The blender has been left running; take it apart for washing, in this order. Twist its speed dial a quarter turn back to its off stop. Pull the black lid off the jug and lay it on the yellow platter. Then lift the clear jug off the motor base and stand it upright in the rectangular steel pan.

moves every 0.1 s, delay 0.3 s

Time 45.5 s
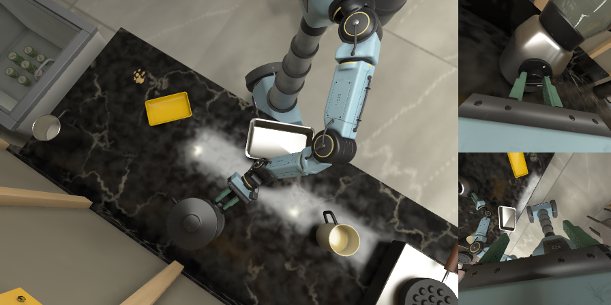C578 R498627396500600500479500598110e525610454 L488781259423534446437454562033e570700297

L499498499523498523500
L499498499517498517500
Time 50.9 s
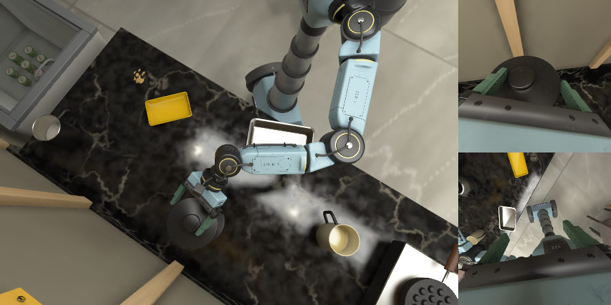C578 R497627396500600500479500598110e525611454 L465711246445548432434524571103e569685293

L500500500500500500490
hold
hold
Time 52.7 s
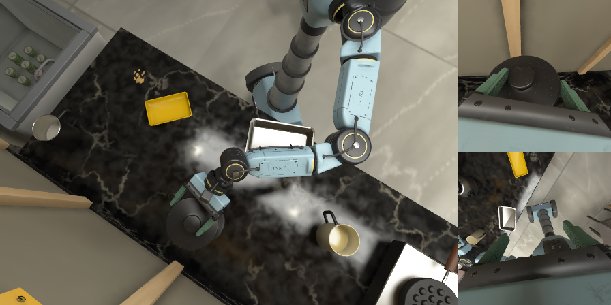C578 R498627397500600500479500598110e525611454 L466708246439549438432508573102e573684292

L498504501503500500500
L498499501502500499500
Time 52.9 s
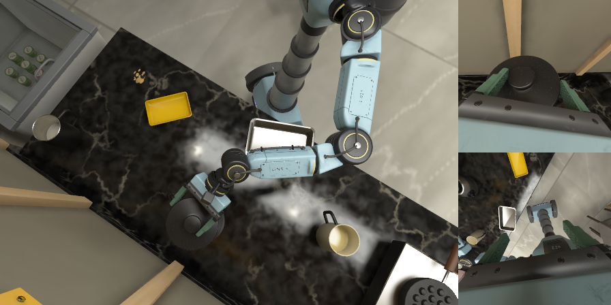C578 R498627397500600500479500598110e525611454 L466707246438548438432505573102e573684292

L498488502499500497500
L497477507495501495500
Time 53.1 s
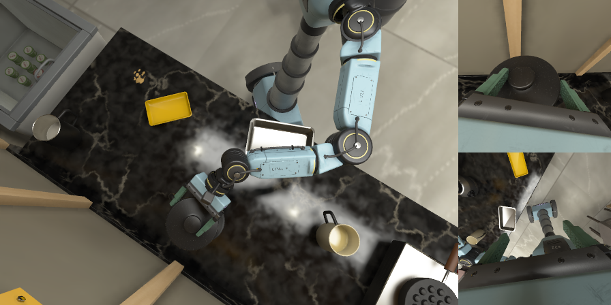C578 R498627397500600500479500598110e525611454 L466707246438548438432506573102e573684292

L493478525493506495500
L487484543494512496500
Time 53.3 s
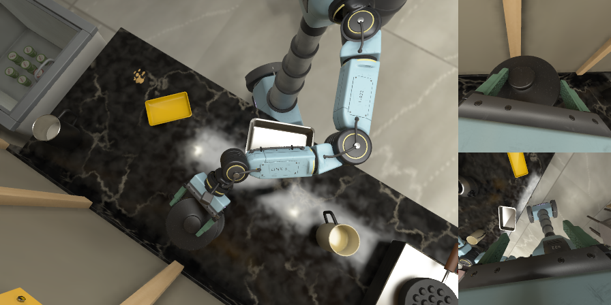C578 R498627396500600500479500598110e525611454 L466707246439550438432506573102e573683292

L484492554495515497500
L482498560496517497500
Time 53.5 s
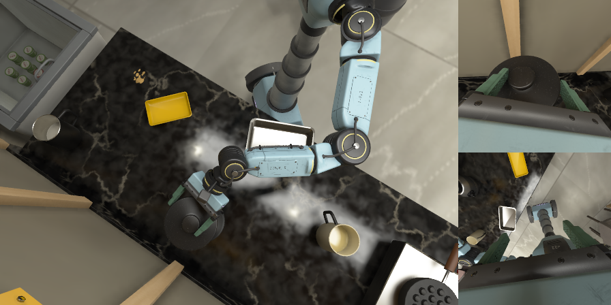C578 R497628396500600500479500598110e525611454 L465703247440550437432511573102e571682293

L482505563496518498500
L482509562497518499500
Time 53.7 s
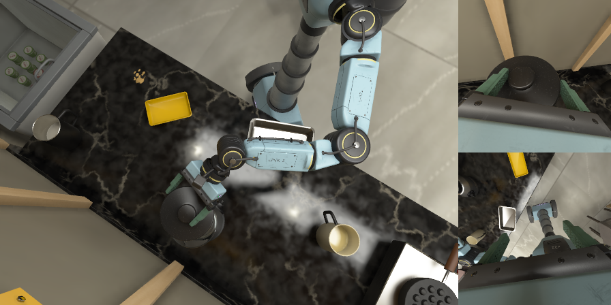C578 R497627396500600500479500598110e525611454 L462699256437549440439516578102e571682292

L482518560498518499500
L483526557499517499500
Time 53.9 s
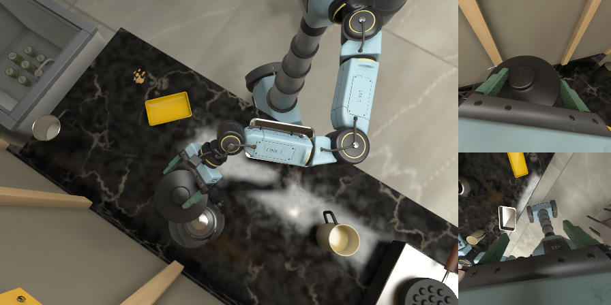C578 R497627396500600500479500598110e525611454 L459699269430549447450520584102e570682293

L484533552499516499500
L485539550500516500500
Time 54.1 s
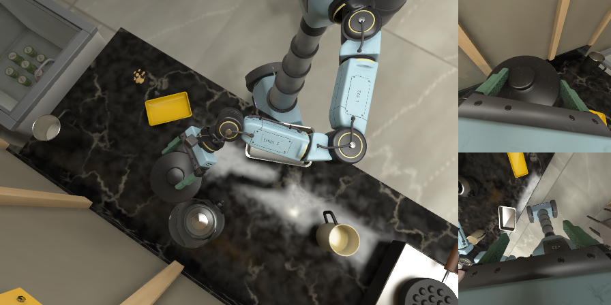C578 R497627396500600500479500598110e525611454 L455701283424548456462522590102e569683293

L486541548500516500500
L487541547500515500500e486515508
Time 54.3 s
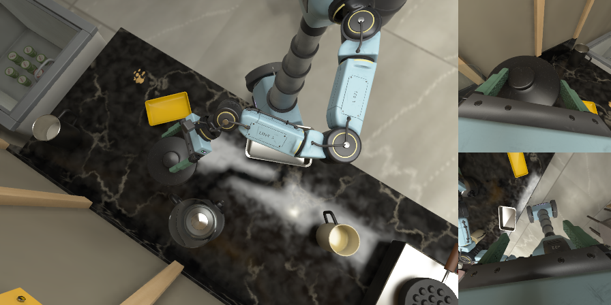C578 R497627396500600500479500598110e525611454 L451706295420548465474523594102e567686294

L486541546500515500500
L486542546500515500500
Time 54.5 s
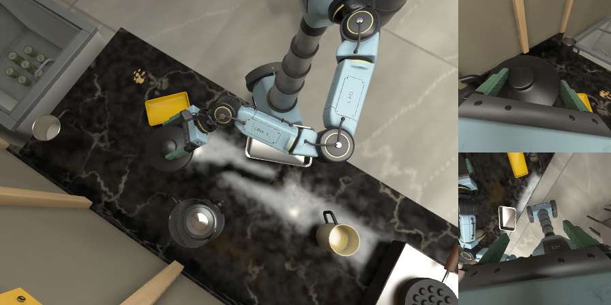C578 R497627396500600500479500598110e525611454 L448715306416549475485524596102e564689295

L487543547500515500500
L487542547500515500500
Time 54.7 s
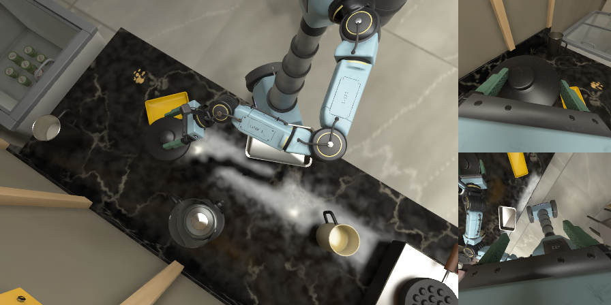C578 R497627396500600500479500598110e525610454 L445724316414549485497524597102e561693297

L487541546500514500500
L487541546500514500500
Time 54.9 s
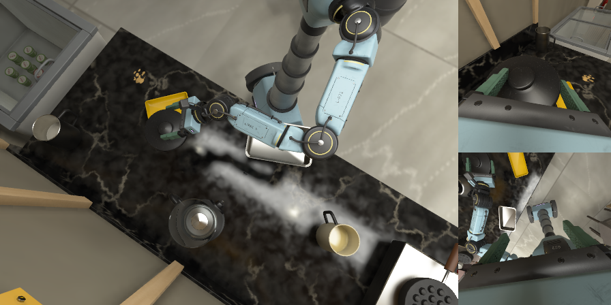C578 R497627396500600500479500598110e525610455 L443730324413549493505523597102e558697300

L488542548500515500500
L488541547500515501500
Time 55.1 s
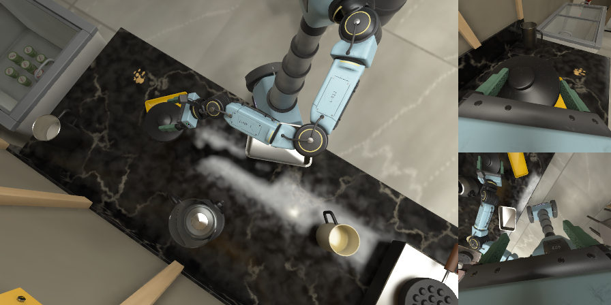C578 R497627396500600500479500598110e525610455 L439742337413549505519523595102e553702303

L488541544500514500500
L490542540499512500500
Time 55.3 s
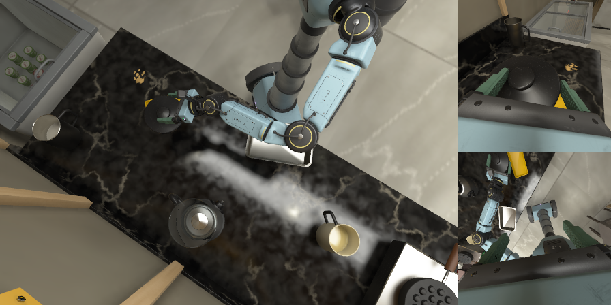C578 R497627396500600500479500598110e525610455 L437752347414549515529523593102e549706308

L493540526499508500500
L497538512500504500500
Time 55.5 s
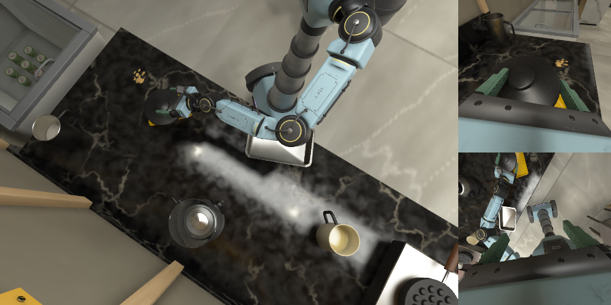C578 R497627396500600500479500598110e525610455 L434761358416549525540523589102e543710313

L499528503
L501517500
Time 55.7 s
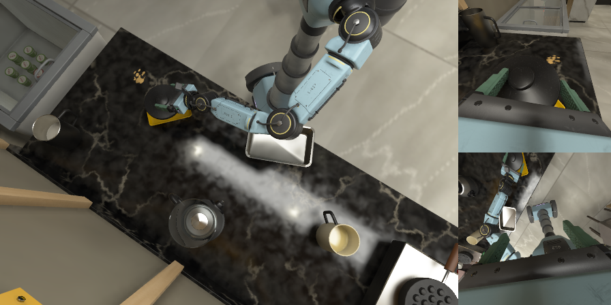C578 R497627396500600500479500598110e525610455 L432770367419549532548523585102e538713319

L501507499
hold
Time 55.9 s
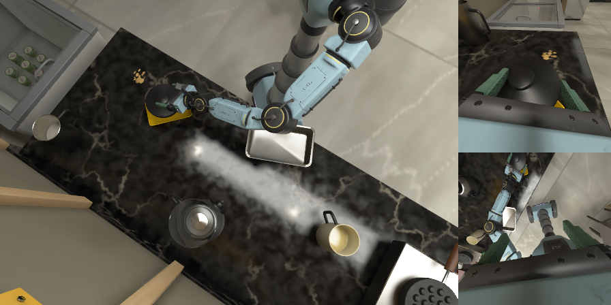C578 R497627396500600500479500598110e525610455 L431778370420549535551524583102e536716325

hold
hold
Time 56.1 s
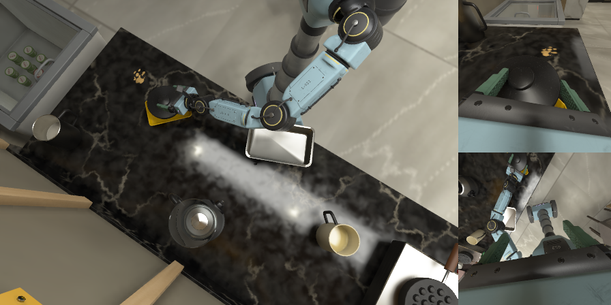C578 R497627396500600500479500598110e525610455 L431782370420549536551523583102e535718327

hold
L499499500
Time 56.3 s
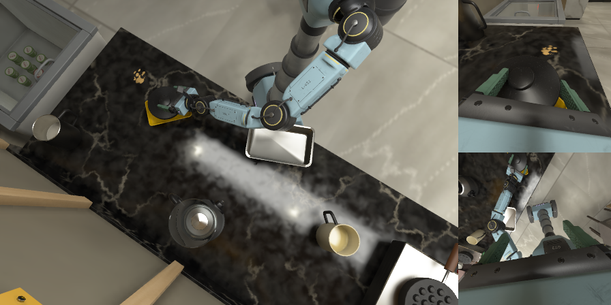C578 R497627396500600500479500598110e525610455 L432783370420549535551523583102e536719327

hold
L499499500
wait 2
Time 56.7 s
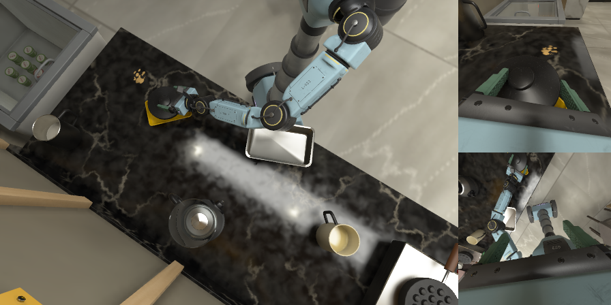C578 R497627396500600500479500598110e525610455 L431783370420549535551523583102e536719327

hold
L501503499
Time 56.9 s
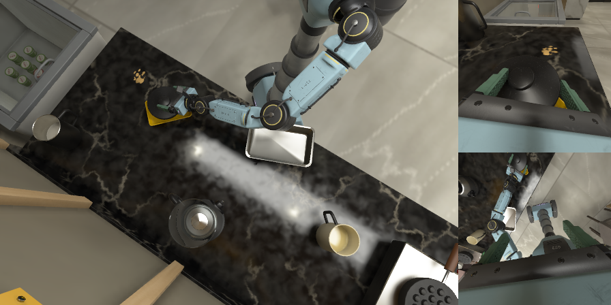C578 R497627396500600500479500598110e525610455 L431783370420549535551523583102e535719327

L502507499
L502513498
L502516497
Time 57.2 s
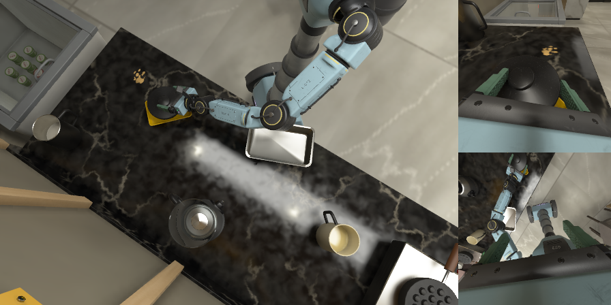C578 R497627396500600500479500598110e525610455 L431783370420549535551523583102e535719327

L502515498
L501512499
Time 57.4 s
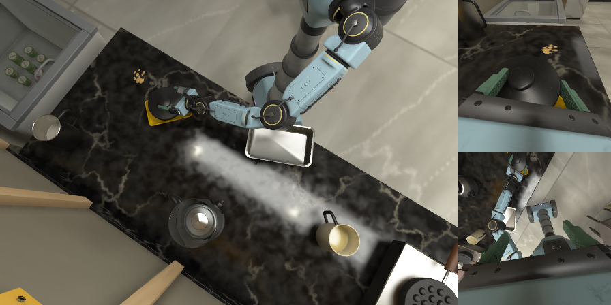C578 R497627396500600500479500598110e525610455 L432785369420549535551523583102e536719328

L500508500
L500506500500501500510
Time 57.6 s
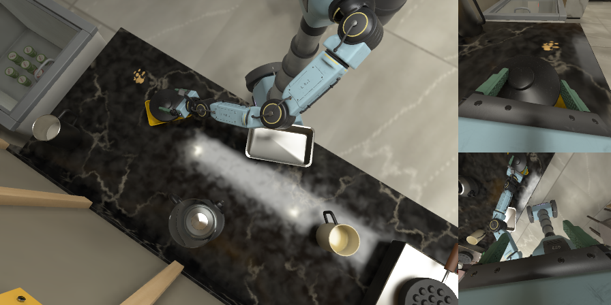C578 R497627396500600500479500598110e525610455 L432789369420549535551523583102e536721330

hold
hold
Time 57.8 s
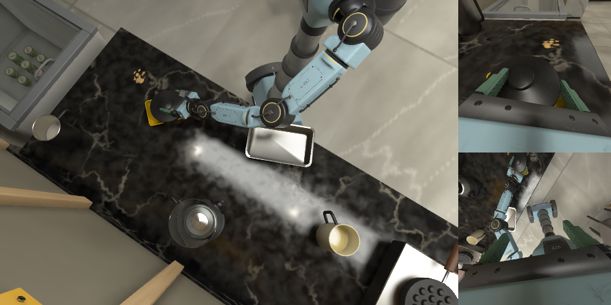C578 R497627396500600500479500598110e525610455 L432791369420549536551523583102e536723331

hold
hold
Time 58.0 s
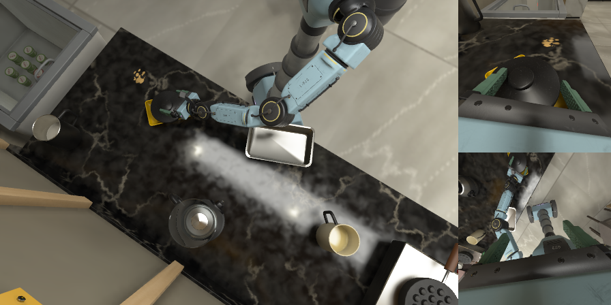C578 R497627396500600500479500598110e525610455 L432792369421549536552523582110e535723332

hold
hold
hold
L501501500
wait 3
